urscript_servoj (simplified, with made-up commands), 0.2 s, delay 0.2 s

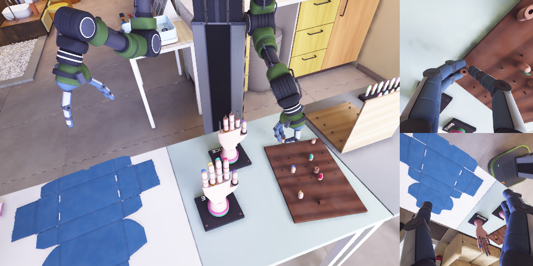R joints 3 14 115 -11 -91 -167, 565 -269 353, 0 0 -100, -94 35 0, 126, tips 0 -75 146, 12 74 147, -12 74 147. L joints 19 -22 102 -25 -56 -131, 320 334 57, -6 -10 -99, 52 85 -12, 5, tips 0 11 145, 12 -10 147, -12 -12 146. Torso joints 800. Base. Camera 1031 237 792, -67 -24 -71, -24 97 -10
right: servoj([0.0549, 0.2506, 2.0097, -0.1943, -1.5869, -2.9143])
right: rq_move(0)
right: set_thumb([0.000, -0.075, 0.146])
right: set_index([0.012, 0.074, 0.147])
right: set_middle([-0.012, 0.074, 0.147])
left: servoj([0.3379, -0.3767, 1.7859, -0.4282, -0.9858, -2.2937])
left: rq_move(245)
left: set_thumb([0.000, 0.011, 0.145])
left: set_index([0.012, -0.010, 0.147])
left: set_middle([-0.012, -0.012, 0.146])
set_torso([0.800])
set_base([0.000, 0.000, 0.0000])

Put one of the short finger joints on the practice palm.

right: servoj([0.0549, 0.2510, 2.0085, -0.1943, -1.5866, -2.9143])
left: servoj([0.1721, -0.3245, 2.0169, -0.3289, -1.2158, -2.5172])
left: rq_move(255)
left: set_thumb([0.000, 0.002, 0.141])
left: set_index([0.012, -0.002, 0.143])
left: set_middle([-0.012, -0.005, 0.143])
set_base([0.000, 0.000, 0.0001])
